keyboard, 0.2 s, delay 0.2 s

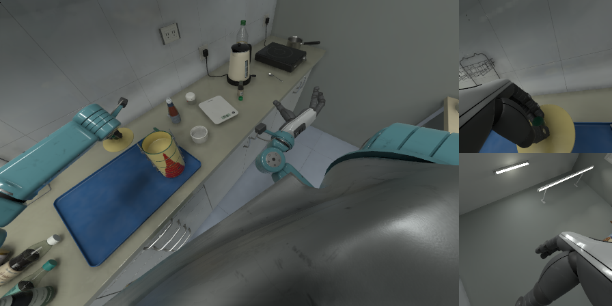R 204 295 406, 2 -6 100, 92 -39 -4, 96, tips 15 -12 123, 21 106 124, 4 106 125. L -421 425 368, -4 92 39, 99 10 -13, 14, tips 15 -30 124, 21 -58 125, 4 -60 125. Base. Head -34 56. Camera 1497, 0 83 56, 100 0 0

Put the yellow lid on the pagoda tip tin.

L> d40 r21 w8 q5 x14
